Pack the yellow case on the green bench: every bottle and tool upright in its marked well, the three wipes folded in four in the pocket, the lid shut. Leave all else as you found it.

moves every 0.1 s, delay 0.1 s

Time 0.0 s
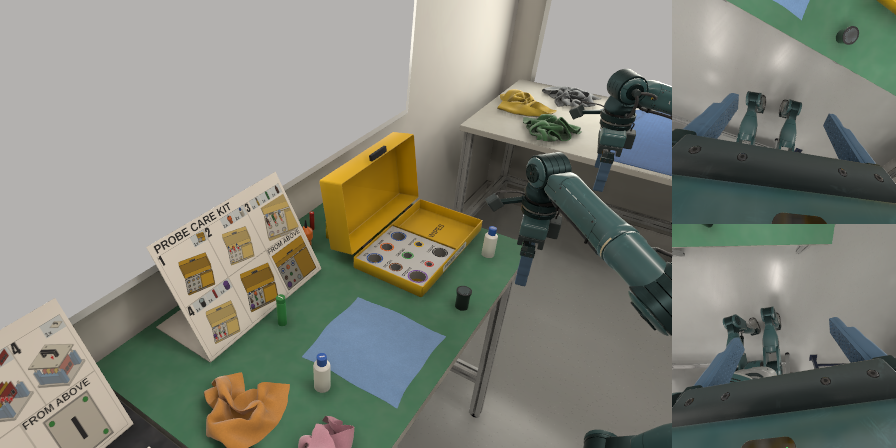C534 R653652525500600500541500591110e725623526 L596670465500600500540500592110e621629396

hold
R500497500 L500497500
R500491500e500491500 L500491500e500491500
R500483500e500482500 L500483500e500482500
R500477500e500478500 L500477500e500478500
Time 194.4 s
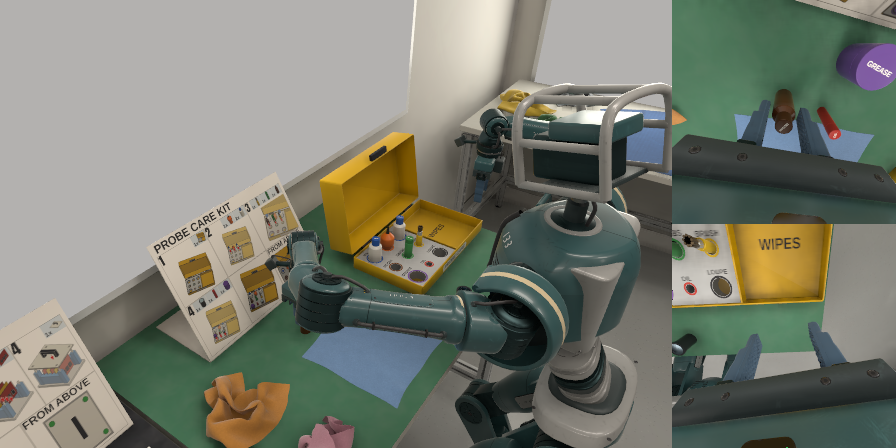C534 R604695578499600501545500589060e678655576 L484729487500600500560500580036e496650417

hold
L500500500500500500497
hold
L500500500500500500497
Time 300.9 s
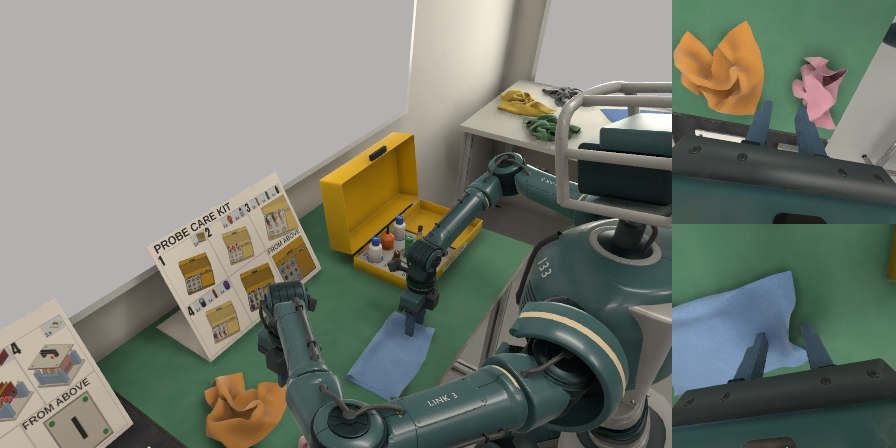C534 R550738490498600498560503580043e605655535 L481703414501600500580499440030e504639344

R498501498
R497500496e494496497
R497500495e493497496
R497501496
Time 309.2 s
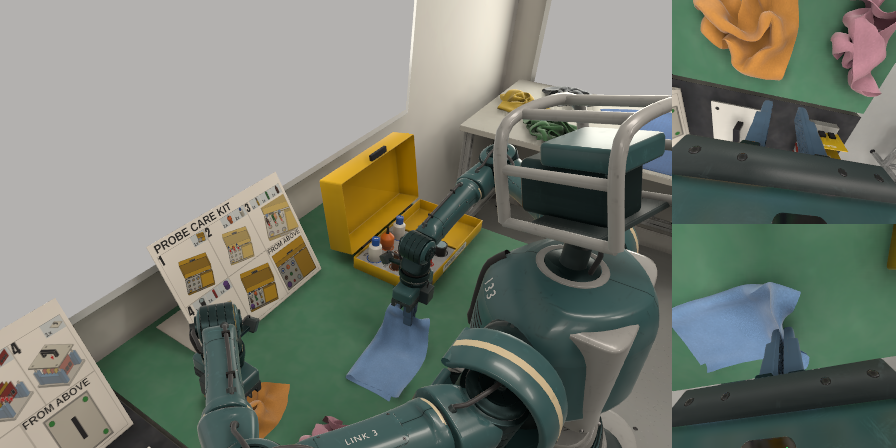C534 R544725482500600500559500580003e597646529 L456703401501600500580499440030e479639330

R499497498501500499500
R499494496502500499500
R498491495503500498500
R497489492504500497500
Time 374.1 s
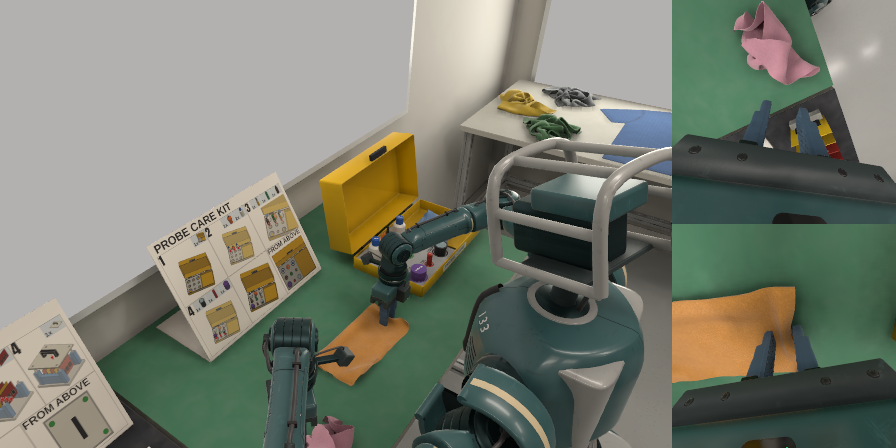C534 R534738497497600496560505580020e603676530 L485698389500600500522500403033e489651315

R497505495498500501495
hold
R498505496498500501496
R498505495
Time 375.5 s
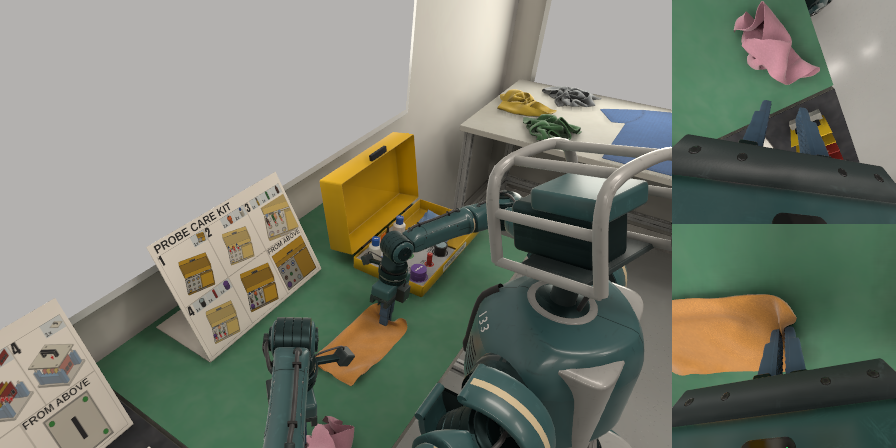C534 R532738496493599490559512580005e605677530 L485698389500600500522500403033e489651315

R499499497500500500500
R500495498502500499495
R500490500503500498500
R500487501503500498500
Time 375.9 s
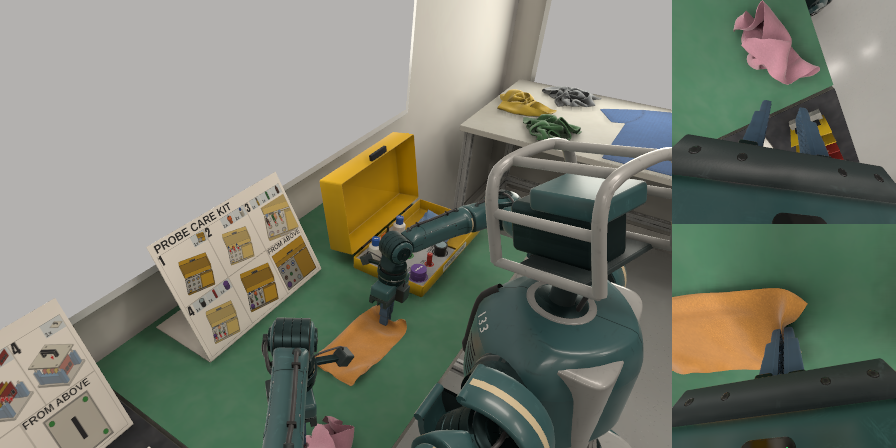C534 R532736495495600493559509580002e603676530 L485699389500600500522500403033e489651315

R500485500504500498500
R499485498503500498500
R498486498503500498500
R498487498503501498500
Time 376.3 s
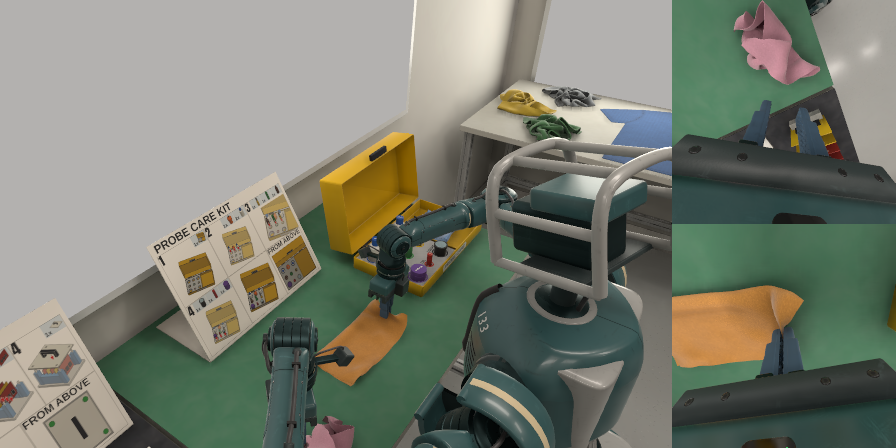C534 R532729494498600497559504581002e600673529 L485699389500600500522500403033e489651315

R499489498502500498500e492491499
R499491498502500498500
R499494499
R499497499
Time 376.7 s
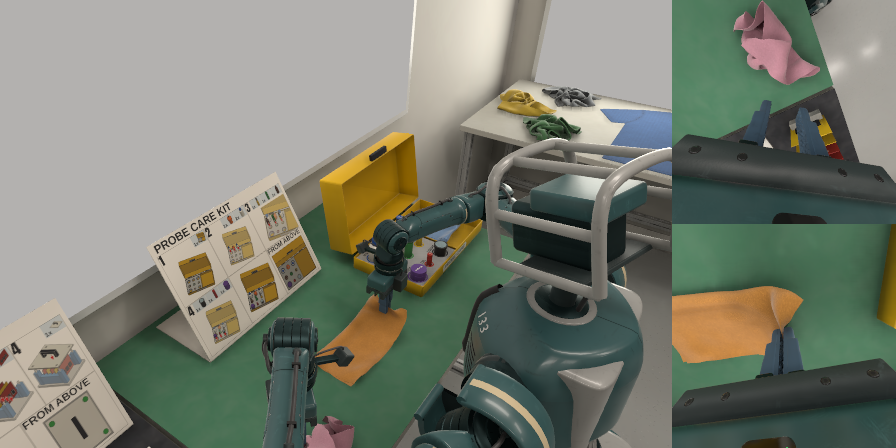C534 R531725493500600500560500580002e597670529 L485699389500600500522500403033e489651315

R500499500
hold
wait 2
R499499499
R499497498501500499500
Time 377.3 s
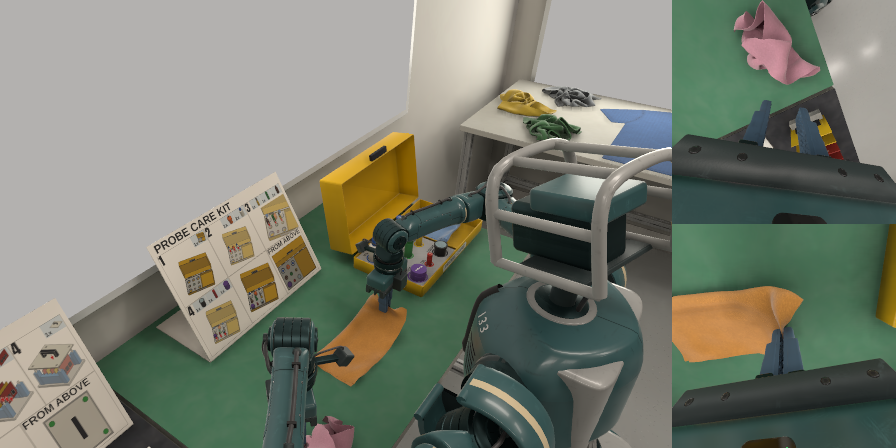C534 R531725493500600500560500580002e596670529 L485699389500600500522500403033e489651315

R497494496502500499500
R495492494502500499500
R494489492503500498500
R493488490504500497500
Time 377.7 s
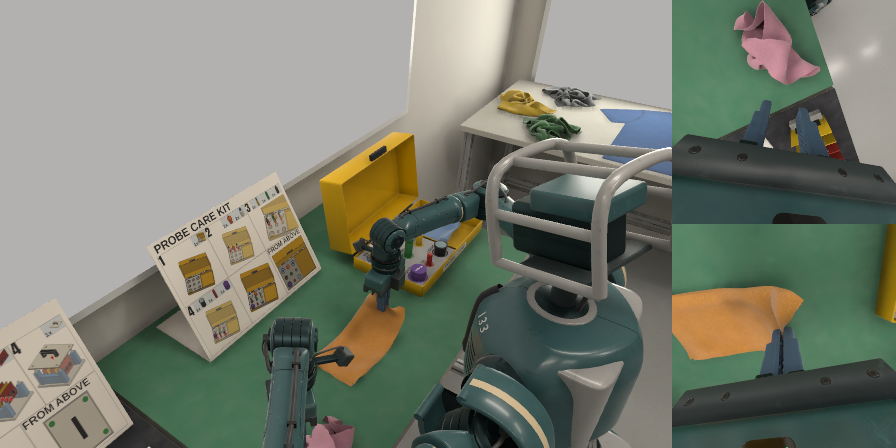C534 R529721491502600503559496580002e591668528 L485699389500600500522500403033e489651315

R491488488505500497500
R490490486505500497500
R489492485506500496500
R489494485506500496500
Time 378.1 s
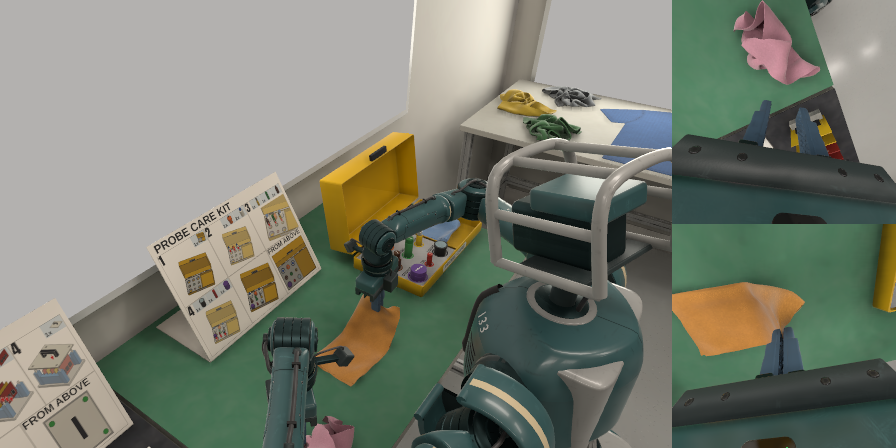C534 R524717485508599511559487580002e580665523 L485699389500600500522500403033e489651315

R489497485506500495500e473486483 Le500500500
R488500486507500495500e473479481
R488503486508500495500e472481478 Le501496500
R490506486508500495500e473486476
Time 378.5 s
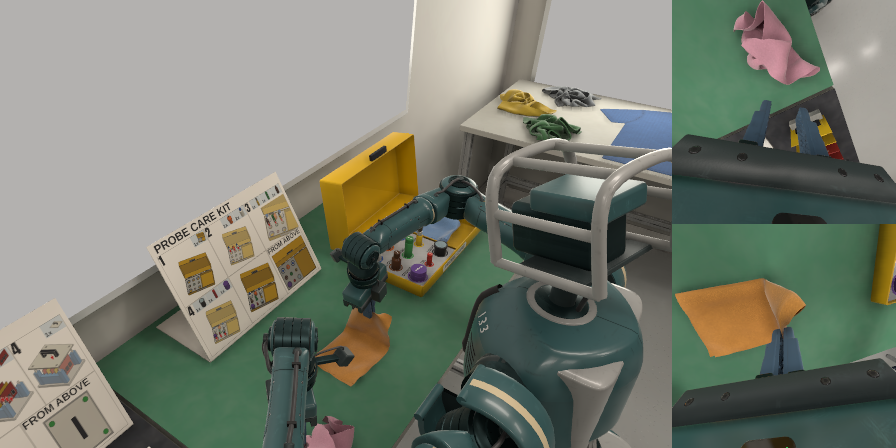C534 R519717478516597521557474578002e568658514 L485699389500600500522500403033e489651315

R491508487508500495500e474486474
R490509488508500495500e475488472
R490510487508500494500e476495471
R490511487508500495500e478499471
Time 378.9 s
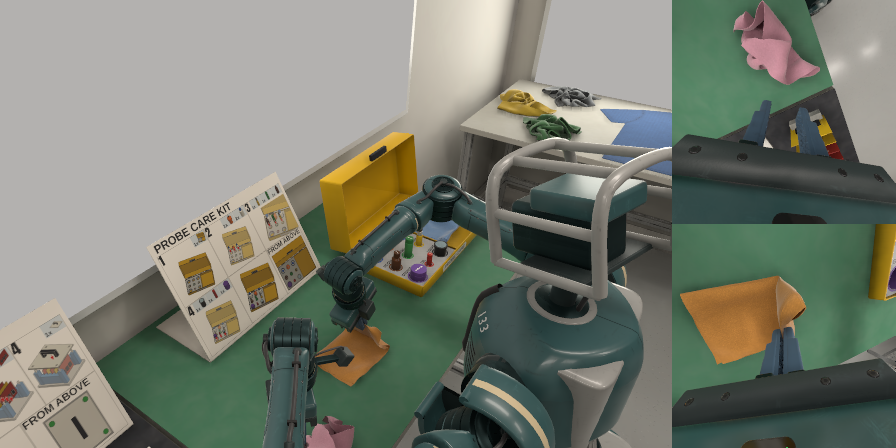C534 R515721472524591533554459574002e557653502 L485699389500600500522500403033e489650315

R491512489507500495500e480499471
R491512490507500495500e482501471
R491512489507500496500
R491513488506500496500
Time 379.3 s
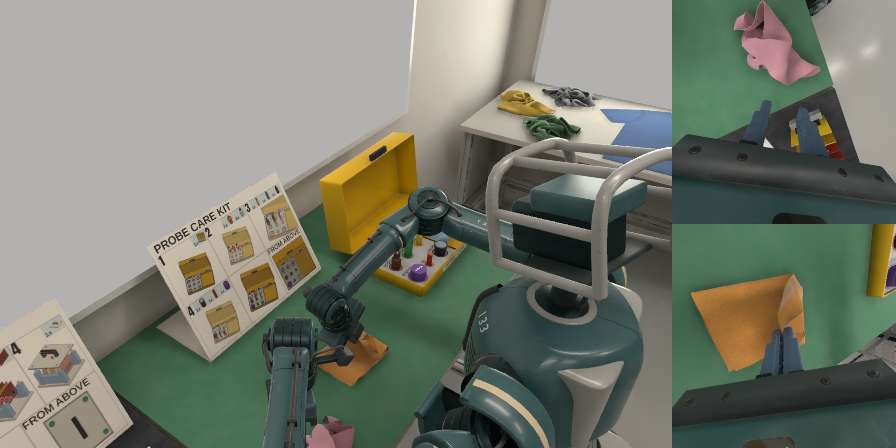C534 R511726467531585542551448569002e548655489 L485699389500600500522500403033e489650315

R491513489505500497500
R492513490505500497500
R493512491504500497500
R494509493503500498500
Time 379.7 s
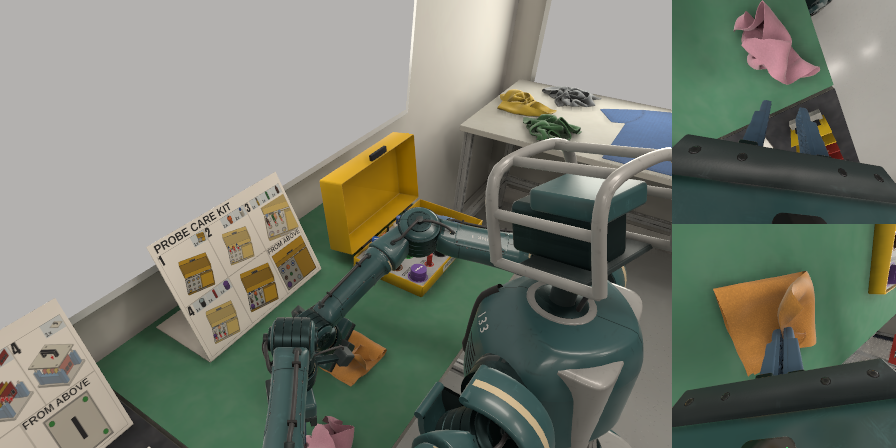C534 R507732462536580548548440565002e544661479 L485699389500600500522500403033e489650315

R496506496502500499500
R498503497
hold
R500501500
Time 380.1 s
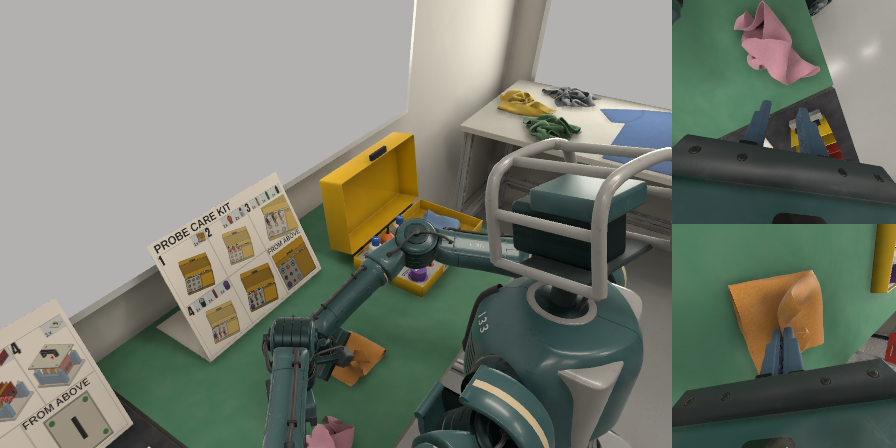C534 R506733461536579549547439563002e543663476 L485699389500600500522500403033e489650315

hold
hold
R500500500501500500500
hold
R500500500499500500500
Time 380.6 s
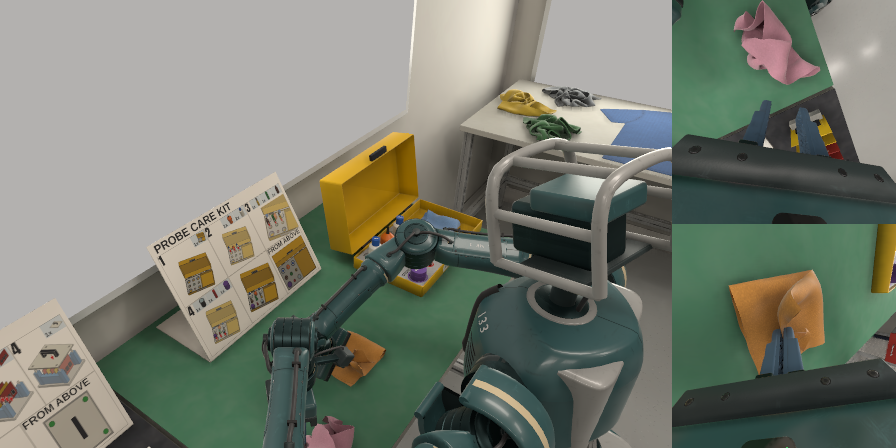C534 R506734461536579550547438563002e542663475 L485699389500600500522500403033e489650315

R500500499497500502510
R500500499495500503506
R499501499493500504508
R499501498491500506500
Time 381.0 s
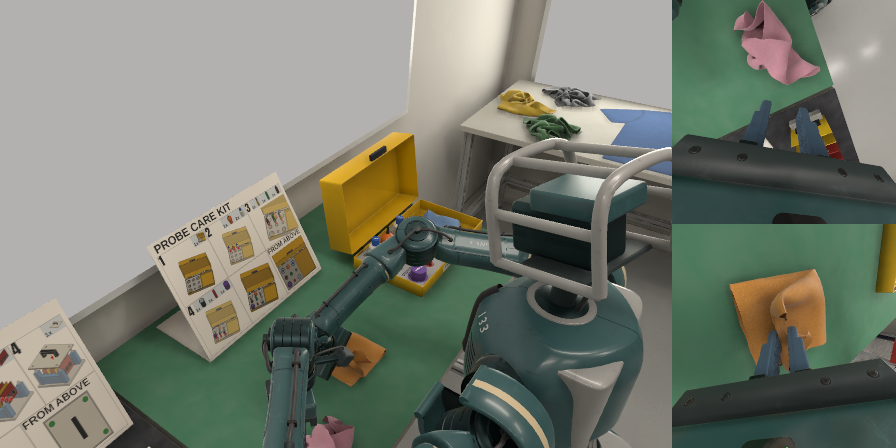C534 R506734460534583545549444566006e544662480 L485699389500600500522500403033e489650315

R499501497490500508514
R499501496489500508500
R499501496488500508509e511495523
R498501496488500508500
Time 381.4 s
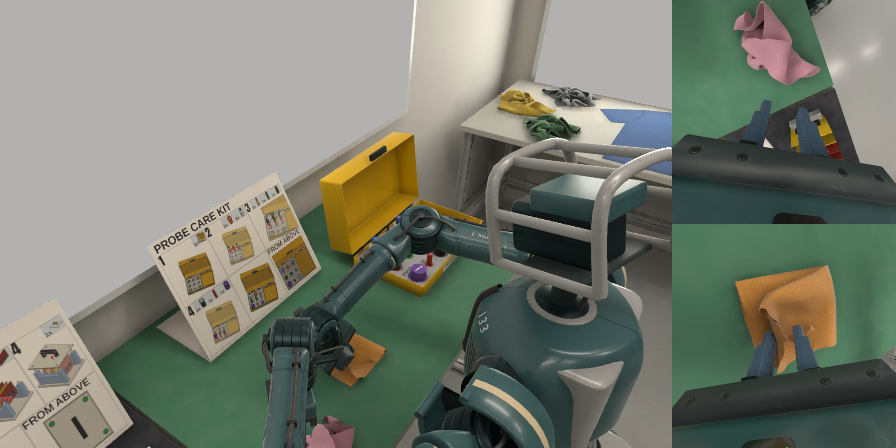C534 R506734459523592532555461574028e548660489 L485699389500600500522500403033e489650315

R498500496488499508512
R498501495488499508500
R497500493488500508517
R496500492488500508500
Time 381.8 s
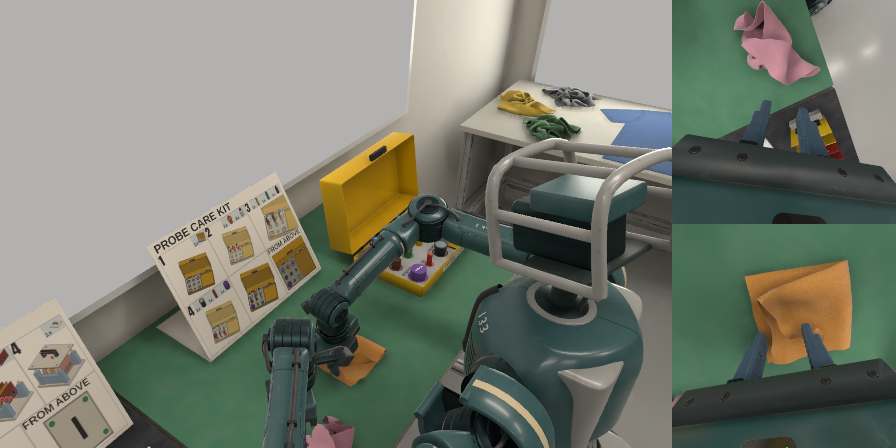C534 R504734457511598515558482579048e553661498 L485699389500600500522500403033e489650315

R496500491489500507511
R496501490492500505500
R496501489496500504500
R496502488498500502500
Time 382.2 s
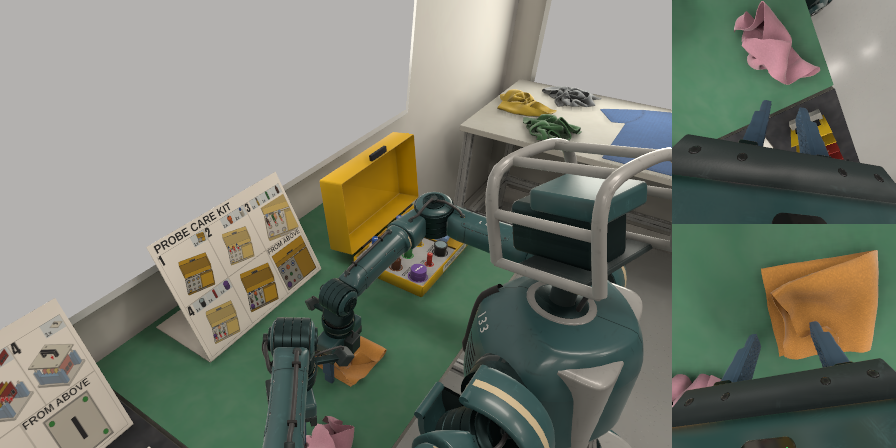C534 R503734453501600501559499580064e556663502 L485699389500600500522500403033e489650315

R497503488
R497502488e493499491
R497502487e492498489
R497501487
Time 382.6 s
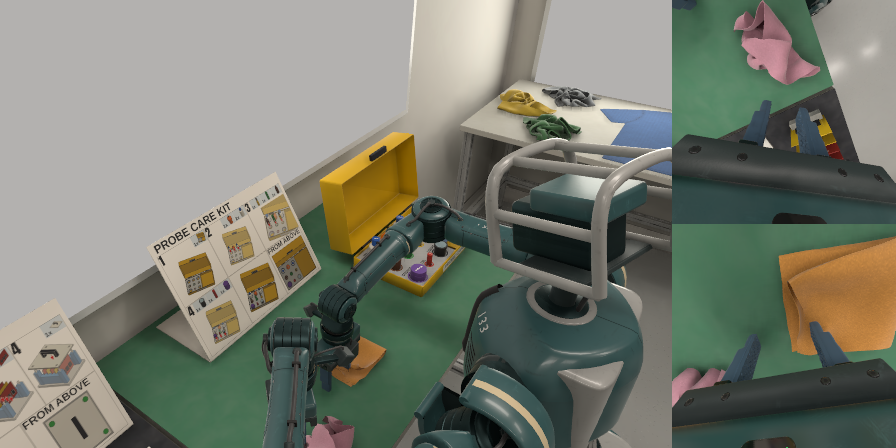C534 R501735448500600500559500580064e553663498 L485699389500600500522500403033e489650315

R497500487
R497498488
R498494490
R499488494
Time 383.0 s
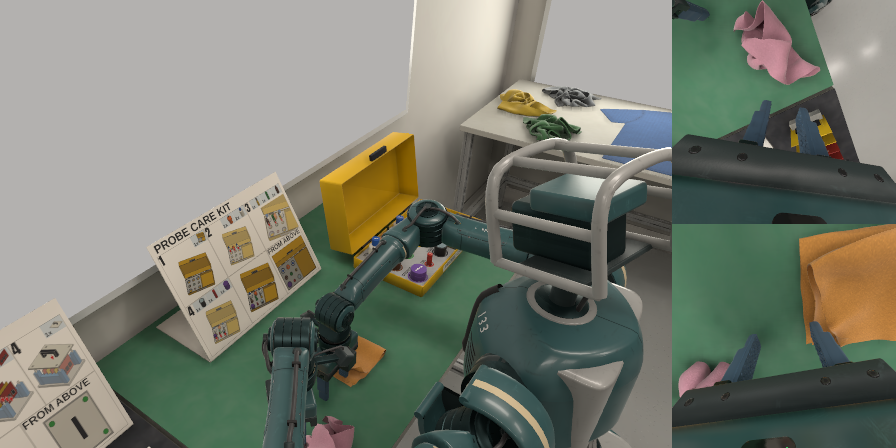C534 R500735442500600500559500580064e551663494 L485699389500600500522500403033e489650315

R500482499
R502481504
R505483510500500500491
R508487516
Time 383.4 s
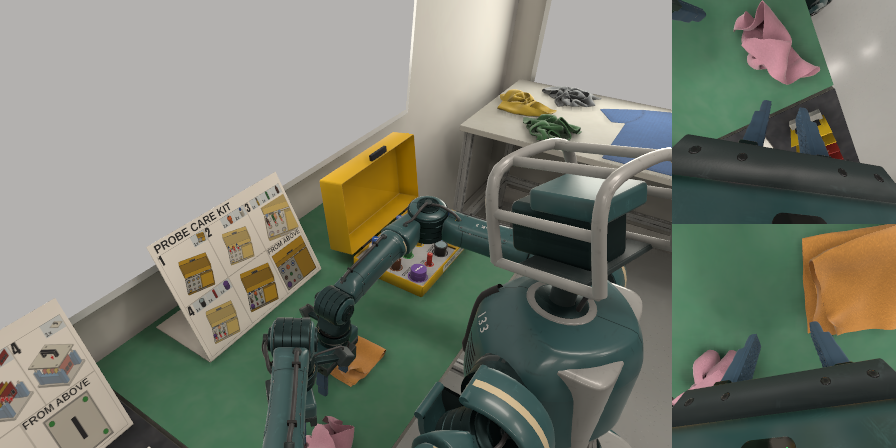C534 R500727443500600500559500580063e552659497 L485699389500600500522500403033e489650315

R510490520500500500489
R511492522
R511492522500500499493e515492518
R511492522
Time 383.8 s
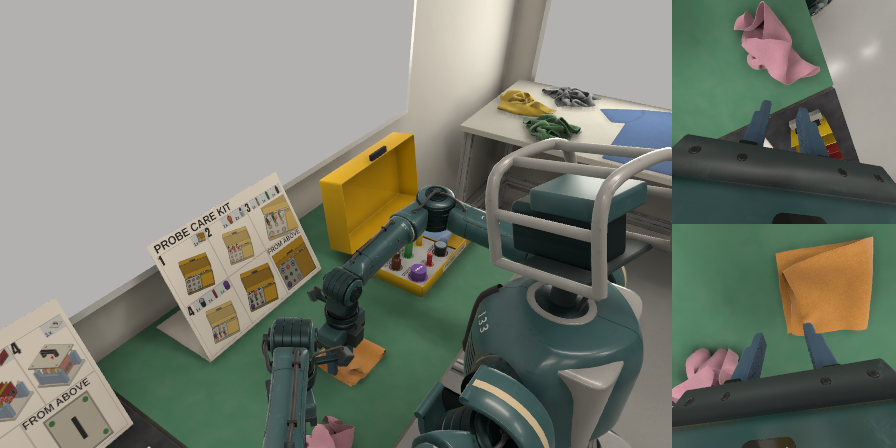C534 R505723452500600500559500580044e558656505 L485699389500600500522500403033e489650315

R511492520500500500496
R509494517
R506495513
R504497508
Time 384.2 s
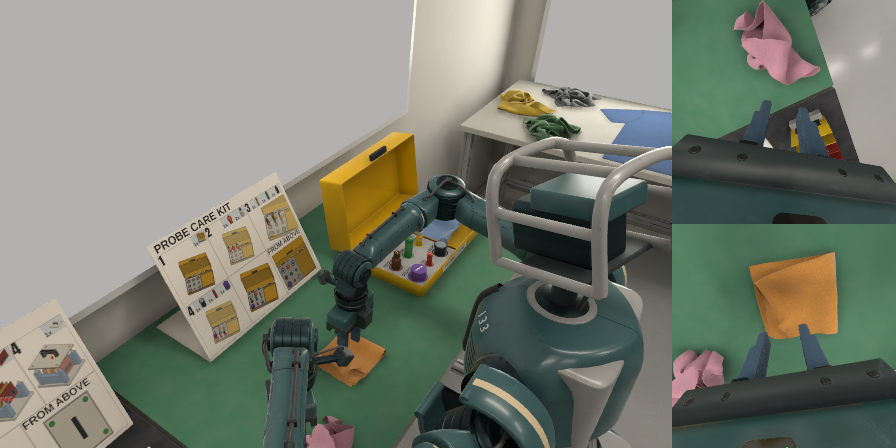C534 R509720460500600500559500580037e564655511 L485699389500600500522500403033e489650315

R502498505
hold
hold
R501502499
